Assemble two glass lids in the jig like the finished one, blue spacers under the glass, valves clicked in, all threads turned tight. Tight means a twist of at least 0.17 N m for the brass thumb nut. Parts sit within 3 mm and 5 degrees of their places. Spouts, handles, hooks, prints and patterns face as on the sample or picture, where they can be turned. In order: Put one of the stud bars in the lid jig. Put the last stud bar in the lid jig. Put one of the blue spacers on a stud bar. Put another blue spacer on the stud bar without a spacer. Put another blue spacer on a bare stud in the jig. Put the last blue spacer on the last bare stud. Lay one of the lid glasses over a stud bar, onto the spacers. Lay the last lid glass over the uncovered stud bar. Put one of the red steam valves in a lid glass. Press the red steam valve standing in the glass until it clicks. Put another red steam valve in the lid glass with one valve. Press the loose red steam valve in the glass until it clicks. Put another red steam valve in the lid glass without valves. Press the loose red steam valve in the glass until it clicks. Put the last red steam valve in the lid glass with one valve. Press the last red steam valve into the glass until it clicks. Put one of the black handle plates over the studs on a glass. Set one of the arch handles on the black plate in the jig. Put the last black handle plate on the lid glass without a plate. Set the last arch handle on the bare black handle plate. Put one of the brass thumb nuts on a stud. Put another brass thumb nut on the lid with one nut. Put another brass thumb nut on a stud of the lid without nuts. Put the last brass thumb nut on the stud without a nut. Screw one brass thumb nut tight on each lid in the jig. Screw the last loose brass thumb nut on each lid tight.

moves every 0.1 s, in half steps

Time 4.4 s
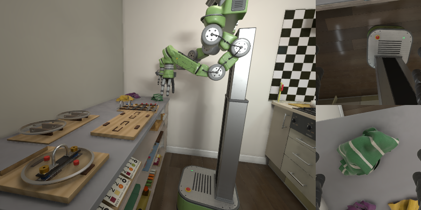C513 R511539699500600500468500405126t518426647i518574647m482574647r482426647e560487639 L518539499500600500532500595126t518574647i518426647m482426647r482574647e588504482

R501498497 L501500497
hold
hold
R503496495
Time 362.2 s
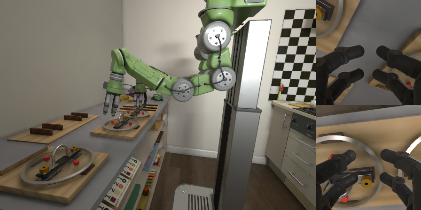C513 R473563498502600500478500402031t518476647i518524647m482524647r482476646e545523510 L446553418479597491537500407014t518517645i518488643m482487643r482513643e530524420

R492494503501442502500 L504502518503464495500
R492494503500440500500 L504502518503464497500m500494501
R492496503500440500500 L503502516503462497500
R492496501498440501500 L503504516503462497500
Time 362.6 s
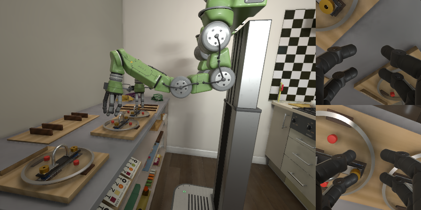C513 R471562498502600501522500402031t518476647i518524647m482524647r482476646e542524509 L447554422485598488561500421032t518524646i518476646m482477646r482523647e528520422

R492494501498440501500 L504502518503464497500
R494494502500442500500 L506502517503464497500
R494494502501442502500 L506502517503462497500
R494494502501440502500 L505504515503462497500
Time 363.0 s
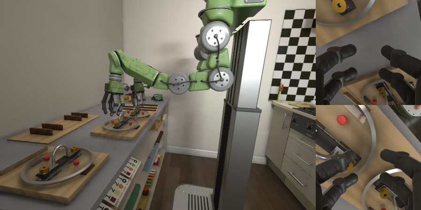C513 R469561498501600501561500421031t518476647i518524647m482524647r482476646e540525509 L448555425491599487580500441032t518524646i518476646m482476646r482524647e526516423

R492494503500440500500 L505502515506464498500
R492494503500442500500 L503502516506464498500
R492496503498442501500 L503504516504462499500e489492504
R492496503498440501500 L506502517504462499500e489498506
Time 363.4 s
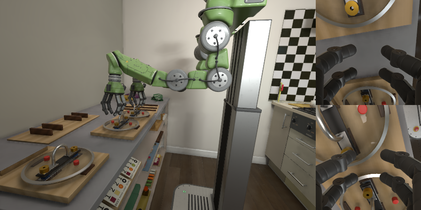C513 R467560498501600501589500454031t518476647i518524647m482524647r482476646e538525509 L448556429496599488594500465032t518524646i518476646m482476646r482524647e524513424

R494496502500440500500 L506502517504464499500e491496503
R494496502501440502500 L503502516506464500500
R494496500501440502500 L505504515506462500500
R492496501500442500500 L505502515504462501500e494496502
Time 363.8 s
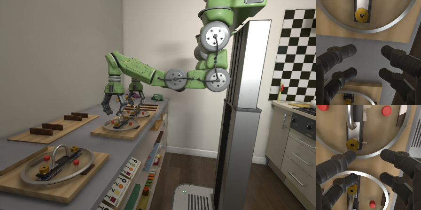C513 R465560499500600501600500497031t518476647i518524647m482524647r482476646e536525509 L449557432499600491600500492032t518524646i518476646m482476646r482524647e523512425

R492496503500442500500 L505502515504464501500e493502504
R492498503498440501500 L505504515504464501500e494500502
R494502502498440501500 L506504517504462501500e496496501
R494518502500448500500e496504499 L506502517504462501500e499500503
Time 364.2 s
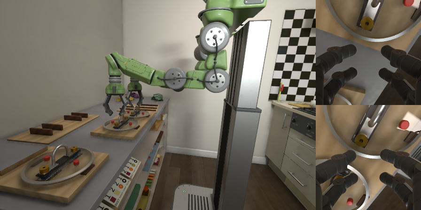C513 R463560499500600500592500540031t518476647i518524647m482524647r482476646e534525509 L449558436501600495598500519032t518524646i518476646m482476646r482524647e523512425

R496534501500458500500e496502501 L505504515505464503500e498506501
R498540501500474500500e503504501 L505504515505464503500e501506502
R502538499 L505510515505464503500
R502524499 L505524515505468503500
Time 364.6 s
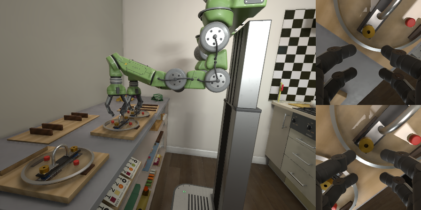C513 R462567499501600500582499557031t518476647i518524647m482524647r482476646e535526509 L450559438501600498591500542032t518524646i518476646m482476646r482524647e524513425

Re511482501 L504540513503474501500
R503498501 L504544507503484501500
L503540501
Re505488503 L502524499
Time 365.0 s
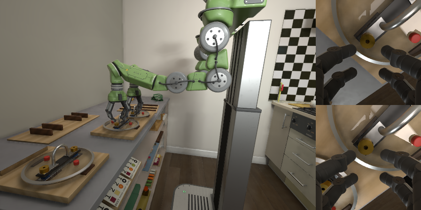C513 R462569499501600500582499557031t518476647i518524647m482524647r482476646e536526509 L450568441500600500583500556032t518524646i518476646m482476646r482524647e525517425

R502498499
hold
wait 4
R504498499
hold
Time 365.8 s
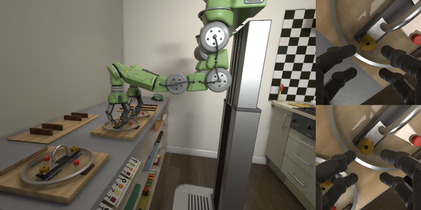C513 R462569499501600500582499557031t518476647i518524647m482524647r482476646e536525509 L450569441500600500583500556032t518524646i518476646m482476646r482524647e525517425

hold
hold
R501508502
R499516503 L503500501
R499520503499500503500 L503512501498498501500
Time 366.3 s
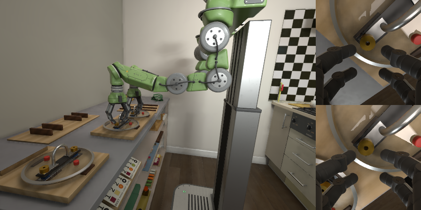C513 R462571499501600500582499557031t518476647i518524647m482524647r482476646e536526509 L450569441500600500583500556032t518524646i518476646m482476646r482524647e525517425

R499518503 L503522501
R499518503 L501528502
R499516503t500501500i500498500m500498500r500501500 L501526502500498500500t500498500i500502500m500502500r500498500
R501510502500498500500 L501516502t500496499i500506498m500506498r500494498
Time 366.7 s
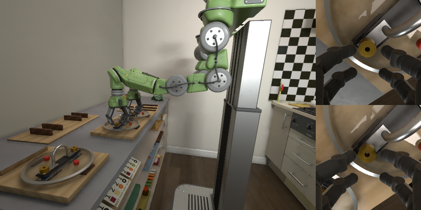C513 R461575499500600500582500557031t518477647i518524647m482524647r482477646e537528510 L450575441500600500582500557031t518524646i518476646m482476646r482523647e525520426

R502502499500496500500t500504500i500496500m500497500r500502500 L503504501500496500500t500498500i500502500m500502500r500498500
R502500499500500500500t500506500i500494500m500495500r500504500 L502498499500502500500t500496500i500504500m500504500r500495500
R500498500501512502500t500506500i500494500m500495500r500504500 L502498499500512500500
R497498497501544502500m500495500r500504500 L497498497500544500500t500496500i500504500m500504500r500496500
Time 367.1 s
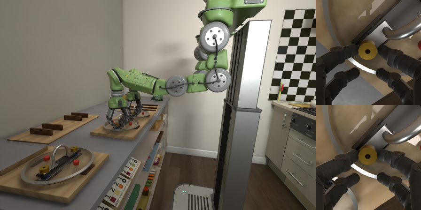C513 R461575499499600500583501556021t518482647i518518647m482519647r482480646e536528510 L450575441500600500584500555023t518519646i518480646m482481646r482518646e525520426

R492498496500574500500t500501499i500499499r500504500 L492500496500574500500t500498500i500501500m500502500r500499500
R489498498500588500500t500508497i500490496m500491497r500508497 L489500498500588500500t500491497i500515495m500513496r500487495
R487500500500592500500t500515494i500481492m500484493r500516494 L487498500500590500500t500484493i500526489m500523490r500476489e484516501
R488498502500592500500t500516494i500478491m500482492r500517493e487476500 L488498502500592500500t500480490i500532484m500528485r500471484e484518503
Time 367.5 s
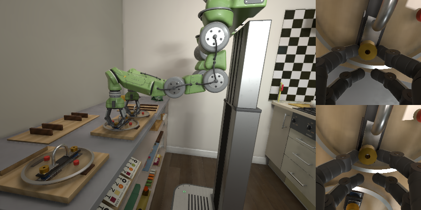C513 R458576499500600500600500499018t518483647i518517646m482510644r482488644e534525509 L447576440500600499600500499017t518515646i518482646m482492643r482507642e522522426

R491498503500586500500t500511496i500484494m500492496r500508497 L491496505501586502500t500487494i500521491m500512494r500488494
R497498503500554500500t500503499i500495499m500503502r500497501 L495496504501556502500t500496499i500507498m500501500r500500501
Rt500499500i500501500m500508503r500493502 Lt500501501i500499501m500494503r500506503
R504498501500504500500t500498500i500502500m500508503r500492502 Lt500502500i500498500m500494502r500507502
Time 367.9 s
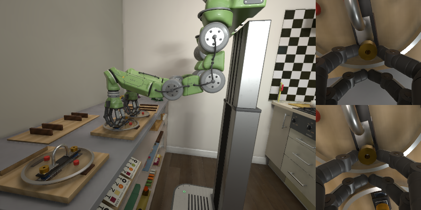C513 R457576499500600501591500460019t518482647i518517647m482508643r482491643e533522509 L445576440499600500591500459019t518516646i518481647m482492643r482507643e521524426

Rt500498500i500503500m500507502r500493502 Lt500502500i500498500m500494501r500507501
Rt500498500i500503500m500505501r500494501 Lt500503500i500498500m500495501r500506501
Rt500498500i500503500m500504501 Li500498499m500496500
Rt500498499m500503500
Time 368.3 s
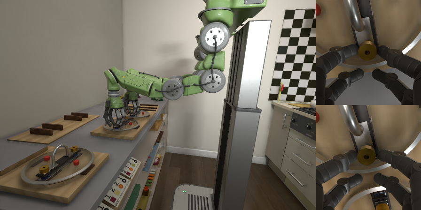C513 R457576499500600501591500459025t518479647i518520647m482515645r482483645e533522509 L445575441499600500591500459025t518519646i518479647m482486644r482514644e521524426

Rm500504500r500498500 Lt500502500i500499500m500495501r500505501
Ri500501500m500505501r500497501 Lm500495502r500506502
R503498503501494502500t500501500 L504498499500496500500t500502500m500495502r500506502
R508498510500474500500t500501500m500503501r500497501 L505498490500476500500m500496501
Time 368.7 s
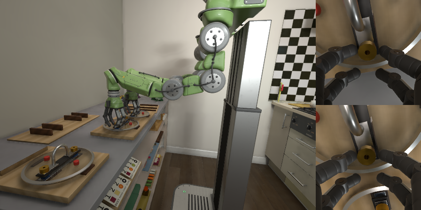C513 R457575499500600501591500459028t518477646i518521647m482519646r482481645e533522509 L445575441499600500591500459027t518521646i518477646m482481646r482518646e521524426

R510498518500456500500r500498501 L508498478500456500500
R494496519498466501500 L520496478500466500500r500502500
R477498514m500501500 L533498485500486500500
R485496501500498500500 L519498500
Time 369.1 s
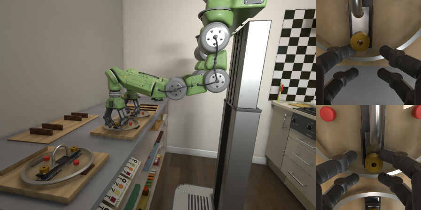C513 R455575502500600500598500481029t518478646i518523647m482521647r482478646e532522510 L449575437499600500598501481032t518522646i518474647m482478646r482522646e525524424

R504498486 L501500515i500505499
R509498476 L498500526i500507498
R502498474i500497499 L506500530i500508498
R490498478i500496499 L517500526i500509498
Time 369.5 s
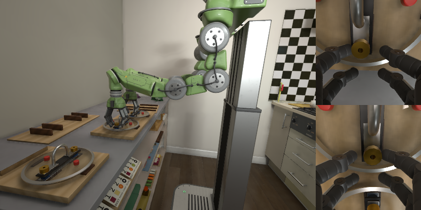C513 R455575498500600500598500481030t518478646i518524647m482522647r482478646e532522509 L449575440499600500598501481034t518522646i518472647m482478646r482522646e524524425

R488498483 L517500520i500510498
R522498484i500495499 L484500516i500511498
R555498488i500494499 L451500512i500512497
R542500500i500498500 L463496502i500506499
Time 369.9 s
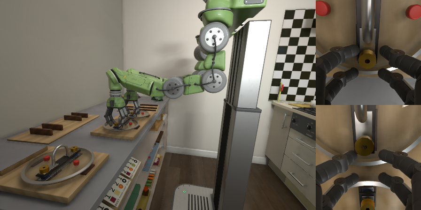C513 R459575495500600500598500481027t518478647i518521646m482522647r482478646e535523508 L445575444500600500598500481024t518522646i518482646m482478646r482522646e520522427

R510500516i500501500 L494496487i500498500
R500502525 L507498477t500499500i500495501
R506500530 L500498475i500495501
R517500526t501504499 L489498479t500498500i500497501
